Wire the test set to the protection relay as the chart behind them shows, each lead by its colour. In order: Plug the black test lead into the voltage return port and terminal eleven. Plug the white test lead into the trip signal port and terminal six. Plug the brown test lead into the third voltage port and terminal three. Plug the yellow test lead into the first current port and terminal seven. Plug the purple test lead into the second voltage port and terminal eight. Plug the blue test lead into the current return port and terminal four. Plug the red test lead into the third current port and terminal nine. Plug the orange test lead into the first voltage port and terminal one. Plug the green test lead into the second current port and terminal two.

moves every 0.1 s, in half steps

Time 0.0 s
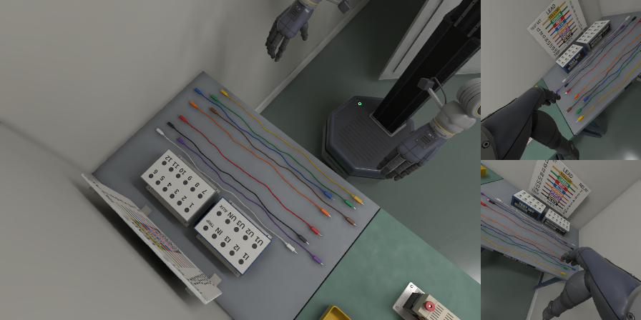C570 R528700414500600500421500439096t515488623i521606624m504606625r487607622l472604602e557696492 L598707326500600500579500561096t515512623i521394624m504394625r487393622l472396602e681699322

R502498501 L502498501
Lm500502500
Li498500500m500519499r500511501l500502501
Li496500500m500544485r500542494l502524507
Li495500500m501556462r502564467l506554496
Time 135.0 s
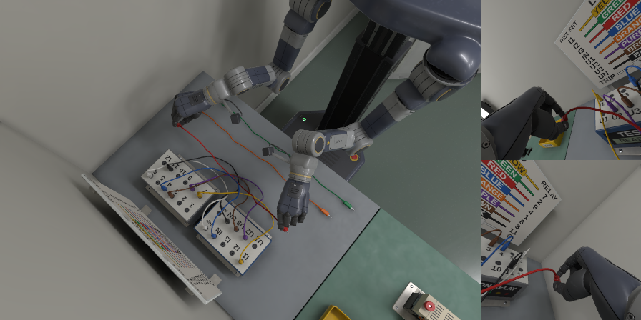C570 R439722359446583486423445467000t515536624i517557626m507545562r490543556l478542551e519749419 L517721281490584447529553579000t515464625i516443625m507455563r490457556l478458551e583745355

R506478453472504478500 L450480484520496530500
R504482453473504476500 L448484485522498527500t504483493i503516494
R504486453474502474500 L450488482524498527500
R502490454476500473500 L452490482526498526500
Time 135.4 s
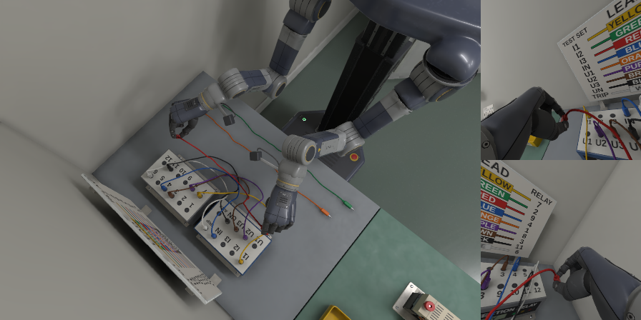C570 R441718347462587469413455480000t516536624i517557626m507545562r490543556l478542551e515744410 L505718277473588461516544589000t515464624i516442626m507455563r490457556l478458551e573737352

R501494456476500473500 L453492479526500526500t503480492i503519492
R500498459476500473500 L455496479526500526500t503482493i502518493
R496500462476500473500 L457500478526500526500
R497502464476500473500 L461502479526500526500t503483494i503516494
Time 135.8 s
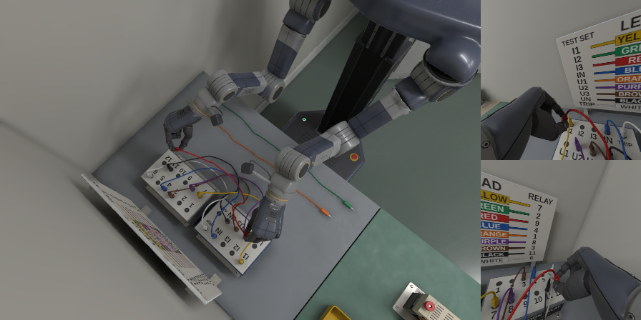C570 R441718337480587454405471487000t516536624i517557626m507545562r490543556l478542551e512739404 L493718273455587479508527596000t515464624i516442626m507455563r490457556l478458551e567729349

R495504466476500473500 L466504480525500524500t504480492i504519492
R494506470476500473500 L468506479525500524500t504477491i504523490
R494508477478500473500 L474508480523500525500t503480493i502520492
R494508483479500476500 L481508482521500524500t504482494i500518493
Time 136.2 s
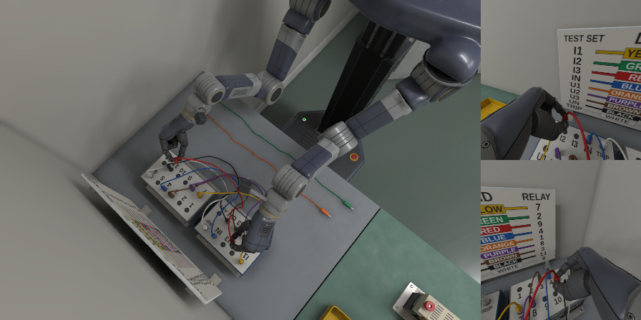C570 R440719330498579439401491490000t516536624i517557626m507545562r490543556l478542551e511735400 L485719269440580496505509599000t515463624i518442626m507455563r490457556l478458551e564724346

R493508489483500484500 L486508487517500518500t504484494i500517493
R494506493489500488500 L491506490511500512500t504484494
R497504497494500493500 L496504493506500507500
Li503516494
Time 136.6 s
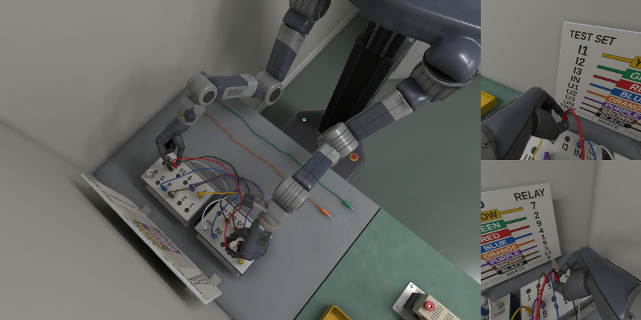C570 R438721327506573432400500490000t516536624i517557626m507545562r490543556l478542551e510735400 L482721267432573503505500600000t516464624i516442626m507455563r490457556l478458551e563722344

hold
R502498501500500500500
hold
Rt504516494
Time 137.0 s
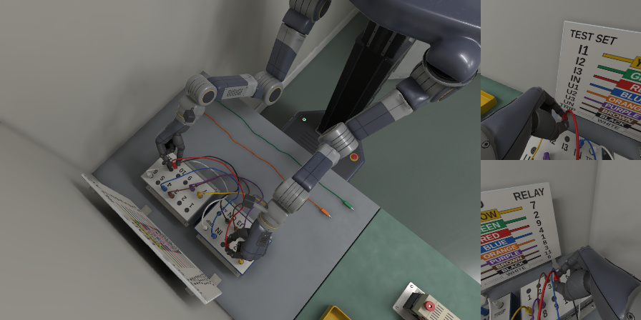C570 R438721327506573432400500490000t516536624i517557626m507545562r490543556l478542551e510735400 L482721266432573503505500600000t516463624i516442626m507455563r490457556l478458551e564722344

hold
hold
hold
hold
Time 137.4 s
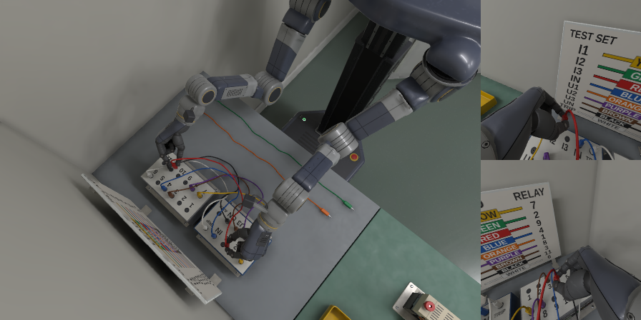C570 R438721327506573432400500490000t517536624i517557626m507545562r490543556l478542551e510735400 L482721266432573503505500600000t516463624i516442626m507455563r490457556l478458551e564723344

R512508482i502485494 L485508506
R520520464t503515495 L470522512t502485495i502515495
R519536468500502500500t502514495i501486495 L474536511
R512546482 L487546507t502486495
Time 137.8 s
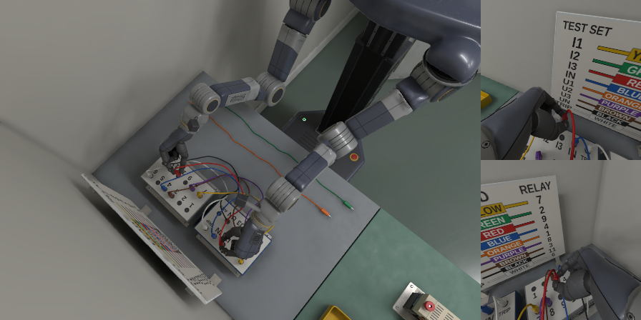C570 R441726321506573432400500491000t517536624i517557626m507545562r490543556l478542551e513736399 L477726268432573503505500600000t516463624i516442626m507455563r490457556l478458551e563722345

R507548494i501487495 L495548505
R504544499t502513495 L499544504501500502500i502514495
R502538501 L502538501
R502528501 L502528501
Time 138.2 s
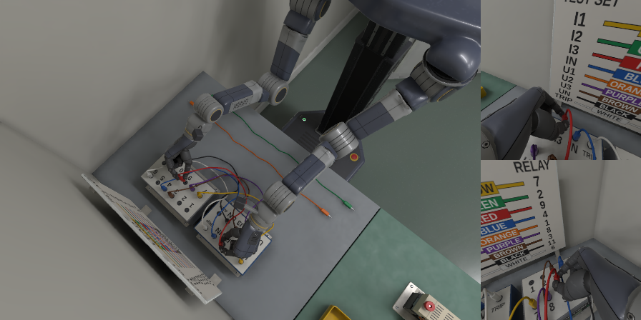C570 R441736320506573432400500491000t517536624i516558626m507545562r490543556l478542551e516740403 L476736268432573503505500600000t516463624i516442626m507455563r490457556l478458551e565726346

R499518504t499512496i502486495 L502518501
R498512507 L502512501t500487496i502515495
hold
hold
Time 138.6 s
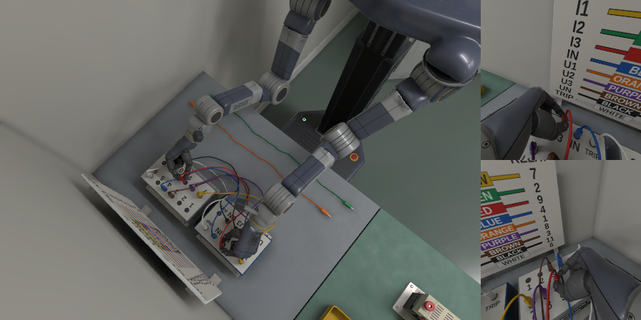C570 R441739321506573432400500491000t515536624i516557626m507545562r490543556l478542551e516741404 L476739268432573503505500600000t515464624i516442626m507455563r489457556l478458551e566727347

hold
hold
R503504503500506500500 L503500503
R505510503500512500500 L503504505
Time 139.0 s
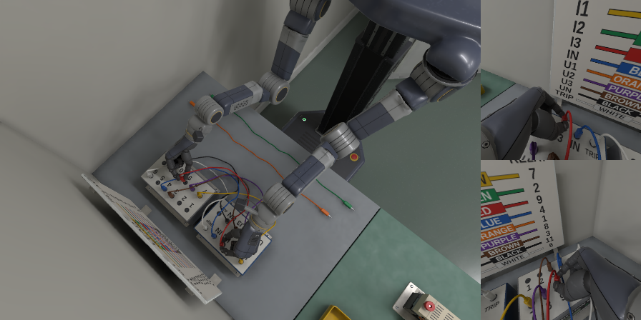C570 R441739321505573432400500492000t515536624i516557626m507545562r490543556l478542551e517741404 L476739268432573503505500600000t514464624i516442626m507455563r489457556l478458551e566727347

R505512503500510500500 L503508505
R502510501 L503510503
R501508502 L502510501
R502510501 L502510501
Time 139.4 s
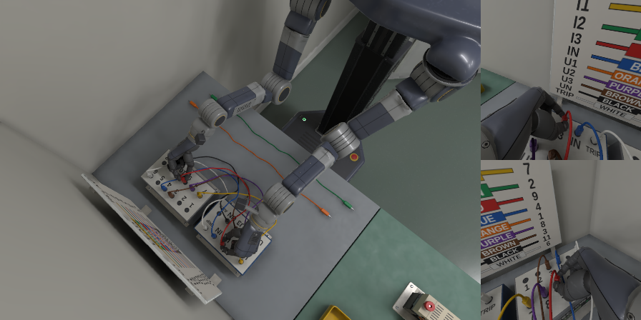C570 R441741321502573432400500497000t515536624i516557626m507545562r490543556l478542551e518742404 L476741269432573503505500600000t514464624i516442626m507455563r489457556l478458551e567728347

R502510501 L502508501
R502510499t502515495i503483494 L502510501t502484495i503516494
Rt502518494i504481492 Lt502481493i503519492
R502510499t502521492i504478490 L500508500501500498500t503479492i504522491
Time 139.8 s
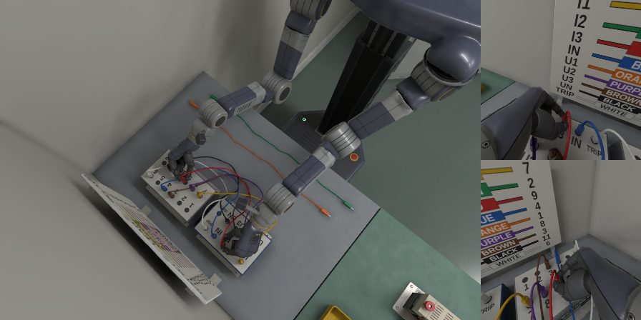C570 R441742322501573432400499498000t516536624i517557626m507545562r490543556l478542551e519742405 L477742269431573503505500600000t515464624i516443626m507455563r489457556l478458551e567729347

Rt502523491i503476489 Lt503476490i505524489
Rt502526489i501474487 Lt503473489i505526488
Rt503527488i503473486 Lt504471487i506529486
hold
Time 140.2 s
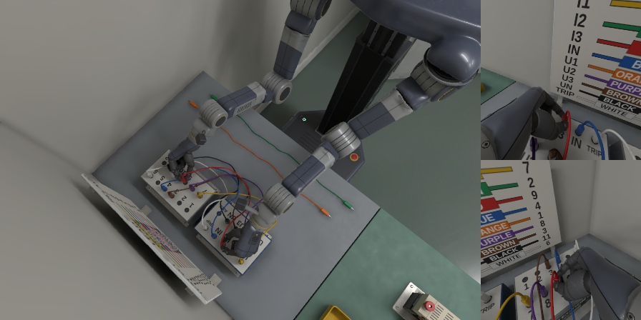C570 R441742322501573431400500498000t515536624i517556625m507545562r490543556l478542551e519742405 L476742269432573503505500600000t515463624i516443626m507455563r489457556l478458551e567728347

hold
R500508500
hold
R500512500
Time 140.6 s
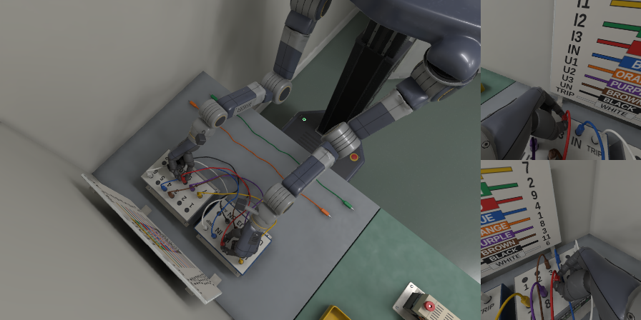C570 R441742322501573431400499498000t515536624i516556625m507545562r490543556l478542551e519742405 L476742269432573503505500600000t515463624i516443626m507455563r489457556l478458551e567728347

R500518500
hold
hold
hold
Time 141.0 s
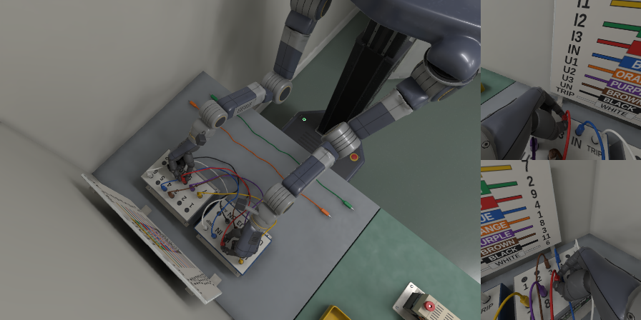C570 R441743321501573431400499498000t515536624i516556625m507545562r490543556l478542551e519743405 L476742269432573503505500600000t515463624i516443626m507455563r489457556l478458551e567728347

L501506502
R502512501500498500500t504534483i507466481 L499510502500502500500t505464482i508536480
R502512501501496502500t505536481i508464479 L497516503496506499500t505462480i508537478
R502518499502492506500 L499526504494508500500i508538478
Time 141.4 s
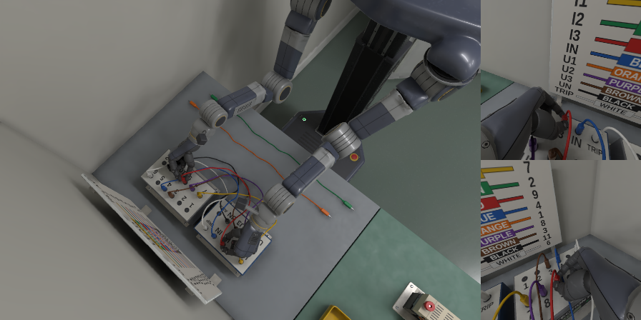C570 R441743321501572431400497495000t515536624i516556625m507545562r490543556l478542551e519743406 L476743269432573503507503600000t515463624i516443626m507455563r489457556l478458551e567729347

R504530499502490508500t505536481i508464478 L499534502494508500500i508538477
R502536499503492505500 L501540502495508497500
R501536498 L501540502497506497500
R501536496504498499500 L496534501
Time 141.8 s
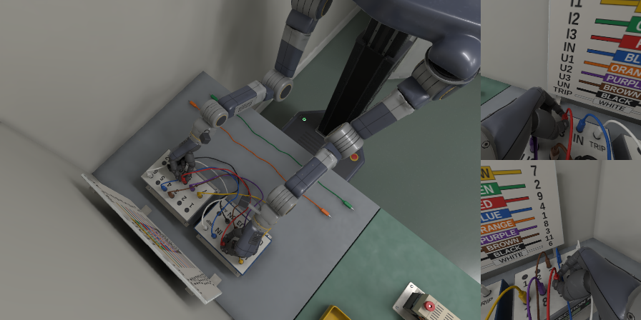C570 R441744322500572430401492491000t518537624i516557625m507545562r490543556l478542551e519744408 L476745269431572502511508599000t516462624i516443626m507455563r489457556l478458551e569731347

hold
hold
hold
hold
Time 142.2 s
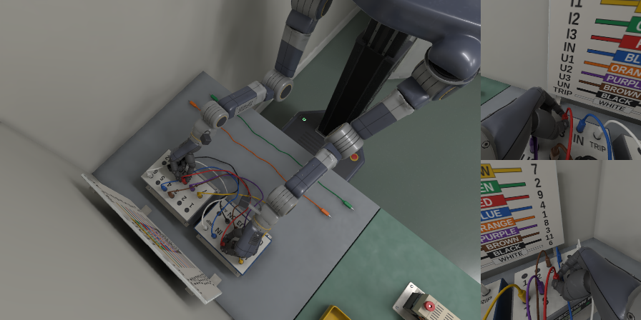C570 R441745321500572430401491491000t519537624i516557625m507545562r490543556l478542551e520745408 L476745269430572502511508599000t517462624i516442626m507455563r489457556l478458551e569731347

hold
R502514499501498498500t500532484i507466481m500500501r500500501 L501516502501500498500t503466483i507535480m500500501r500500501l500500501
R502502499500500500500t498518493i503481491m500500502r500500503l501498502 L504502501500500500500t501482492i503520491m500502503r500502504l501501504
R502502499500500500500t496500499i500500498m500499507r500498507l500499504 L504500501t499501499i500501498m499502509r500502507l501502506
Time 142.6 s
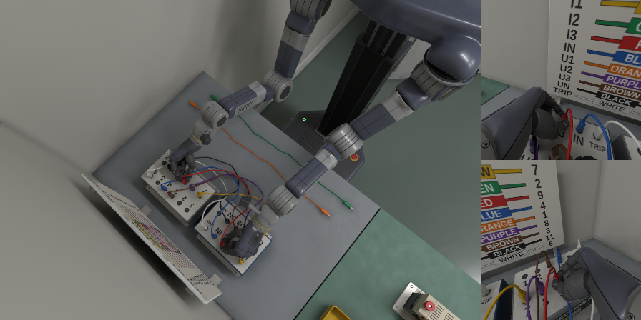C570 R441745321500571430401491491000t519536624i516557625m507545563r490543557l479541552e520745408 L476745269430572502511508599000t516463624i516442626m507456564r490458558l478459553e570732347

R502498501t496493501i499507500m499499510r500497508l500498505 L507498502t499507500i499494499m499501506r500502508l501502507
R503482512t496493501i499507501m499499510r500498506 L513480503t499508501i499494500m500500504r500501507l500501503
R503462520502500501500t497493501i499507501m499500507r500499504l500500502 L521460503499500498500t499508501i499495500m500500502r501501505l500500502
R504452522512496505500t499498500i500503500m500501505l500500502 L522452505495504487500t500503500m500500502r500500504l500500501
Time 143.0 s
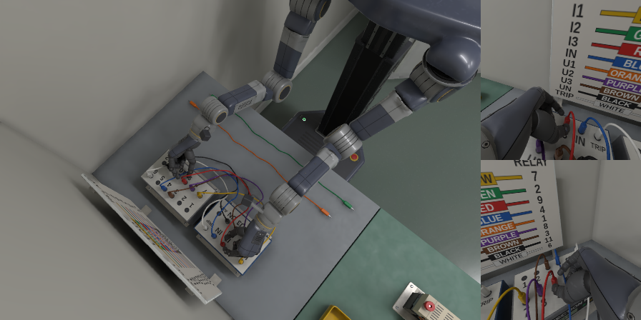C570 R441740324500573432401491491010t515529625i515565626m506543575r490540565l478540557e520745408 L479740270432573502512508599010t515471625i515436625m506457571r490460566l478460558e570732348

R503454520523490510500i500500499m500501502r500500502 L520456505490508476500i500499500m500500502r500500503e481476492
R501460520531488515500i500499500m500500499l500500502 L522460507488508470500t500499500i500501500m500500502r500500501e481474491
R500464525531488515500 L523462510488508468500m500500502r500500499l501500501
R502464531531488515500l501500501 L530464511488510468500m500500502r500500498
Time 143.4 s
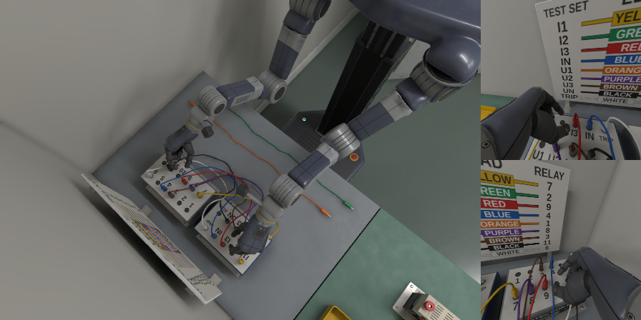C570 R441732329496586449404484479010t515529624i515564626m506543575r490540566l478540559e514741405 L484732271451587498521514597009t515471624i515436625m506457573r490460567l479460559e567728346

R505464534531488515500 L537464513488510468500l501501501
R504466540531488515500 L542466518488508468500
R503468545531488515500 L544470519488508470500
R503474551531490515500 L549474522488510470500
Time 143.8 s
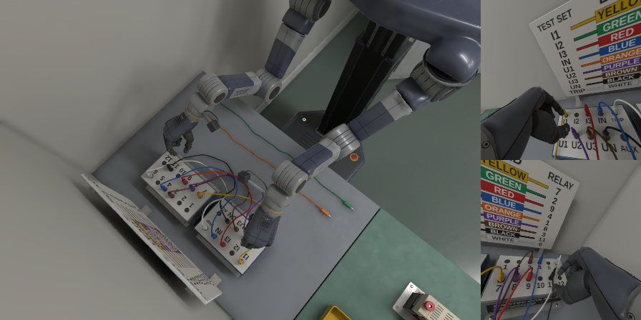C570 R441726338491594468408480468009t515529624i515564626m506543574r490540567l479539559e510738404 L493726274469595493529517594009t515470625i515436625m507457574r490460566l479461560e566726345

R502478555530490513500 L556478525488510468500
R504482561530488513500 L563484527488508468500
R503488565531488515500 L567488528488508468500
R502494572531490515500 L570494529488508468500
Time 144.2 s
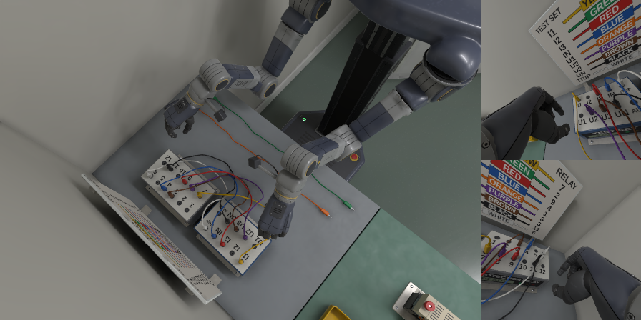C570 R441722352482598489413479455009t515529624i515564626m506543574r490540567l479539559e506737407 L507722279492598484540517590009t515470625i515436625m506457574r490460566l479461560e568729345

R503500574531490515500 L572500531488508468500
R505506575533488514500 L577506534489510468500
R504512578532488512500 L579514535489510468500
R504520578530490513500 L579522533488508468500
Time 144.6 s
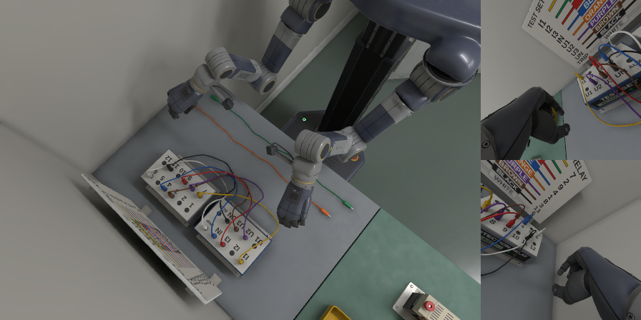C570 R441724372470594513421482442009t514529624i515564626m506543574r490540567l479539559e506741414 L527724287517595474551514585009t515470625i515436625m506457574r490460566l479461560e574736347

R504528578531490515500 L579530533488508468500
R503536576531488515500 L577538534488508468500
R503542574531488515500 L575544532488508468500
R504552569531490515500 L570554531489508468500
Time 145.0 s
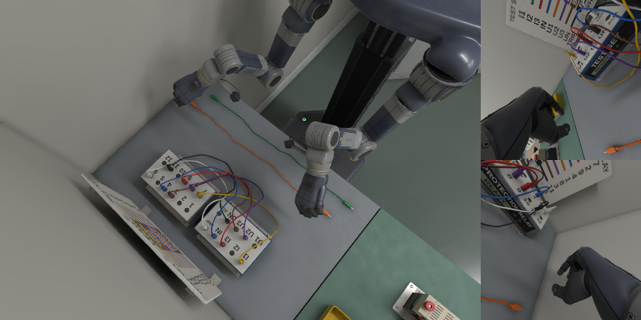C570 R440733389457585531428488432009t514529624i515564626m506543574r490540567l479539559e513749425 L544732294537585463559509580009t515470625i515436625m507457574r490460566l479461560e586746352

R504560563531490515500 L563562529489508468500
R503570553530488513500 L554572525488508470500
R503578545530490513500 L547578521489508472500
R504578532523492510500 L535578516492506477500
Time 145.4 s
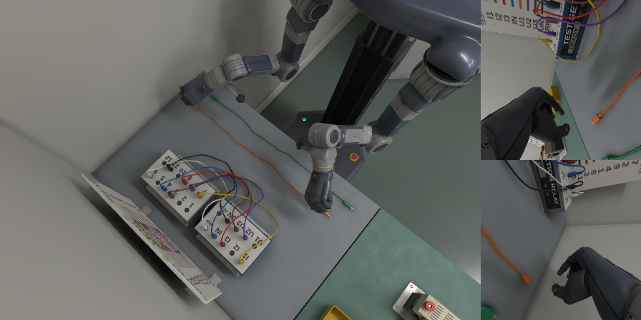C570 R440749401447572545434498425009t514529624i515564626m506543574r490540567l479539559e529756437 L556748299552572453565502576009t515470625i515436625m507457574r490460566l479461560e604754361

R503570520514494507500 L521572509494504485500
R501556512 L512556505
R502540506501500502500 L505540503
R501520502 L502520501500500500500
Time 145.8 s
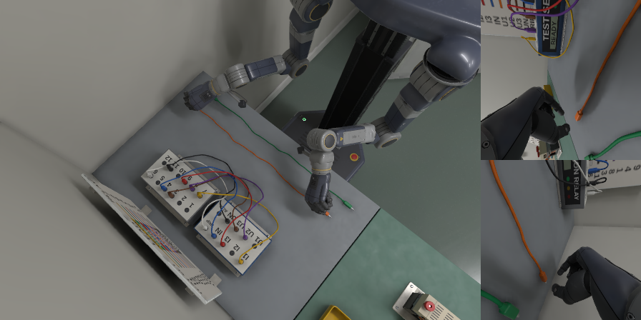C570 R440760403444568547436500423009t514529624i515564626m506543574r490540567l479539559e539757442 L558759299555568451566500575009t515470625i515436625m506457574r490460566l479461560e613757366

hold
R502498501
hold
R502500501 L502502499
R506510498 L501512502500502500500
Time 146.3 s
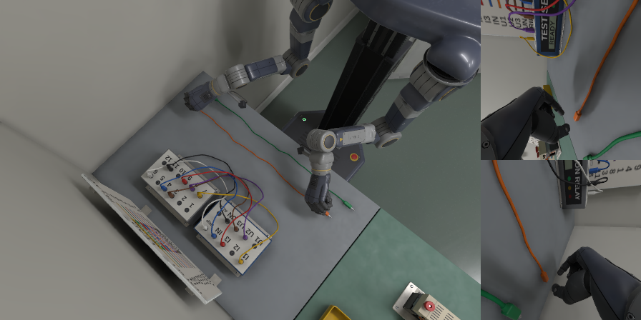C570 R440760403444568547436500423009t514529624i515564626m506543574r490540567l479539559e539757442 L558760299555568451567500575009t515470625i515436625m507457574r490460566l479461560e613757366

R508520498 L499524502500504500500
R506526498 L499528502
R504526501502500499500 L501528502
R502520501 L501522502
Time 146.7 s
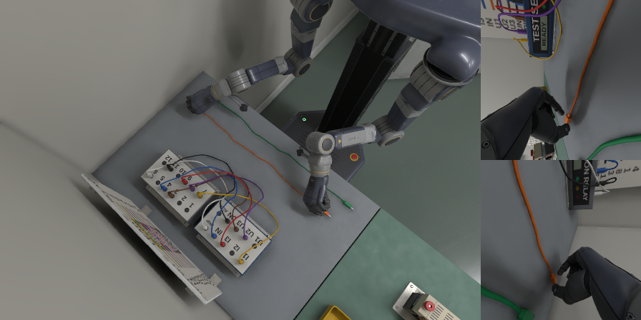C570 R441766403444568547436500424009t514529624i515564626m506543574r490540567l479539559e542757443 L557766300554568451568500574009t515470625i515436625m506457574r490460566l479461560e616757368

R502514499 L501514502
R502510499 L502510501501500502500
R502506501 L502508499
R502502501
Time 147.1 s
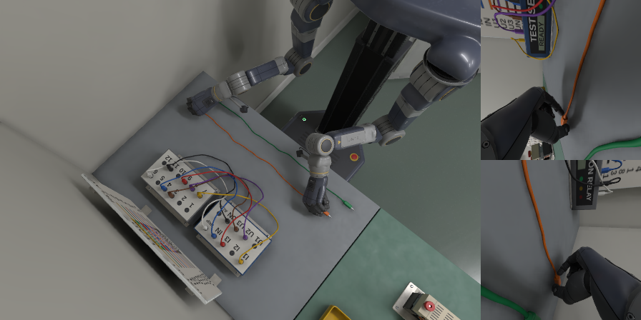C570 R441768403444568547436500423010t514529624i515564626m506543574r490540567l479539559e543757444 L557768300554568450568500574009t514470625i515437625m507457574r490460566l479461560e617757369

hold
Ri500499500
L502502501t501499500
Rt501504500i501495500 Lt501495500i500503500
Rt501505500i501494500 Lt501494500i501504500
Ri501493500 Lt501494500i501505500
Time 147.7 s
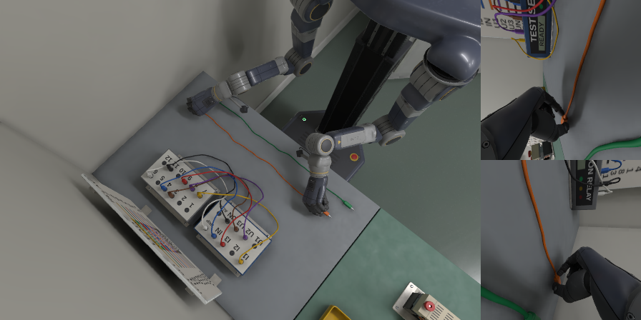C570 R441768403444568547436500423004t515533624i515562626m506543574r490540567l479539559e543757444 L557768300553568450568501574004t514466625i515438626m506457574r490460566l479461560e617757369

Rt500504500i501492499 Lt501494500i501506500
Rt500504500i501492499 Lt501495500i501506500
Rt500501500i501495499 Li501507500
Rt501512496i503485495m500500499r500500498l500500499 Lt501488495i502514495m500500499r500500498l500500499
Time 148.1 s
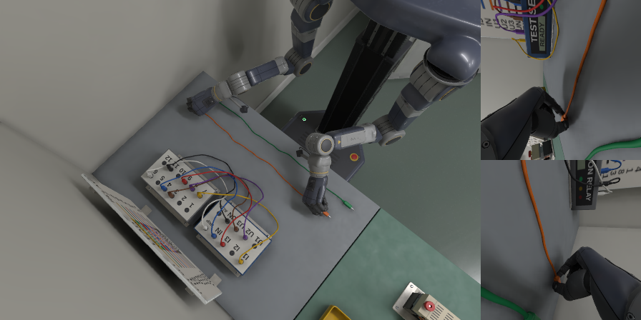C570 R441768403444568547436500423002t515534625i516558626m506543574r490540567l479539559e543757444 L557768300553568450568501573000t515464625i515440627m506457574r490460566l479461560e617757369

Rt503525489i505473487m500500497r500500497l500500497 Lt503475489i505526488m500500497r500500497l500500497
Rt504534483i507465480 Lt505466482i508535480
Rt504532484m500500497r500500497 Li507534481m500500497r500500497l501500497
R502500501t504532484i507465481m500500497r500500497l501501498 L502500501i507535481m500500497r500500497l501499497
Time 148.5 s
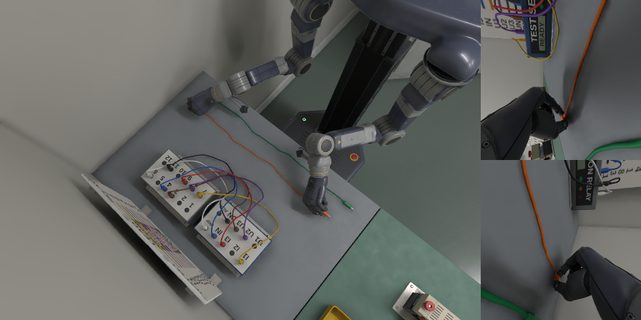C570 R441768403444568547436500423000t515537624i516557626m506543571r490540563l479540556e543757444 L557768300553568450568501574000t515461624i516441626m507457571r490460563l479461556e617757369

R504480501m500500497l501501498 L502480501m500500497
R505456497498500501500t505532484m500500497r500500497l500501498 L501456502499500502500m500500497r500500497l500500498
R507432488486500508500t504526489i506471486m500500497r500500497l500500498 L498432501491500513500t503474488i505528486m500500497r500500497l500500498
R511418480472502513500t503518493i504479491m500500497l500500498 L496420499485500522500t502482493i503521491m500500497l500500498
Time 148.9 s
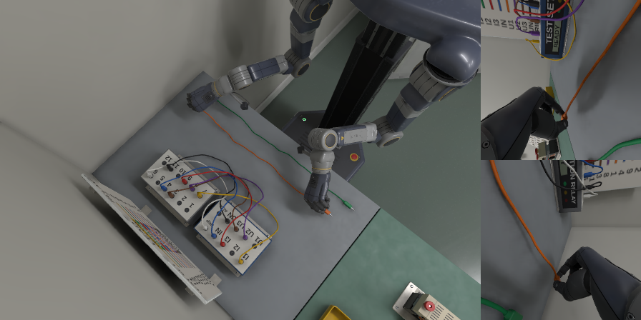C570 R442757400442569542436492424000t515536624i516557626m506544567r491540559l479541553e541757443 L556757299549570447567508573000t515461624i516441626m507456567r490460559l479460553e615757367

R514416474469502514500t502515495i503482493m500500497r500501497l500501498 L491418498483500529500t502485495i503518493m500500497r500499497l500499498
R514422465467502515500m500500497l500501498 L486424495481498532500m500500497
R512432460466502511500m500500497 L483432492486496533500l500499499
R511438454465504507500i503483493m500501498r499501499 L483438490490496534500
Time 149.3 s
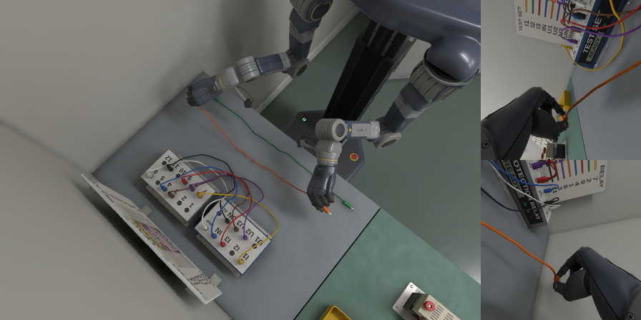C570 R445741392436573525436467431000t515535624i516557626m506544564r491541557l479541551e539757441 L552741298532573440561532572000t514463624i517442626m507456564r490459557l479459552e613757366

R512444449464504503500 L480444487493496535500t503483494m500499499r499499499l500499499
R513446445466504503500 L476448486493494535500
R511452441465506499500t503517494r500501499 L476452486496494534500
R509458438464508495500 L473456484501494535500m500499499r500498499
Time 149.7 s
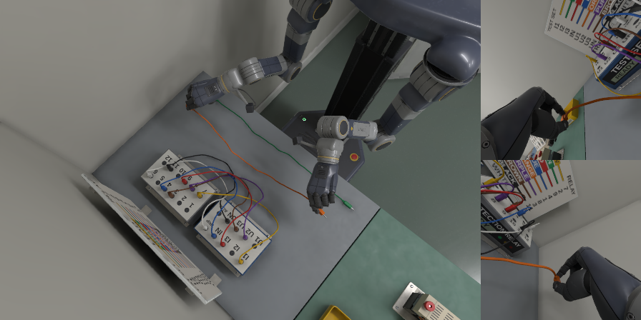C570 R447730378437577507433450445001t515535624i516556626m506545563r490542556l478541551e531756436 L546730294515577438547549573000t515463624i517442626m507455563r490459556l478459551e607755363

R508462434465508493500 L470462481503492536500
R507466432466508490500 L470466479507492535500
R506468428467506486500 L467470478509494535500
R505470424469506483500 L467472476511494532500
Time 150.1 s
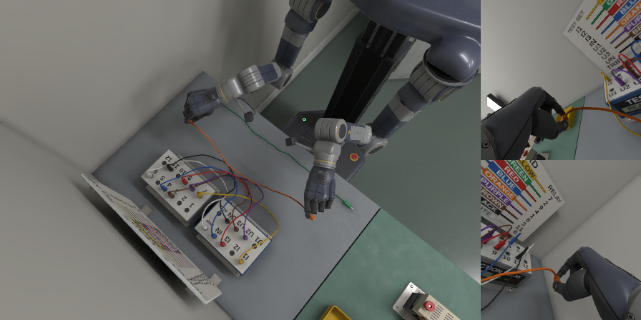C570 R448723361444582490425445463000t515535624i516556626m506545563r490542556l478541551e522752426 L537723289497582443528555579000t515463624i517442626m507455562r490457556l478459551e598753358

R503474423471508483500 L464474474514494531500
R502478421470506481500t503519493i503482493r500501500 L464478472518494530500
R500482421471504477500t504522491i504479491 L463482470520496530500
R498486422474502474500t504525490i505475489 L463486470522496529500t504483494i501517494
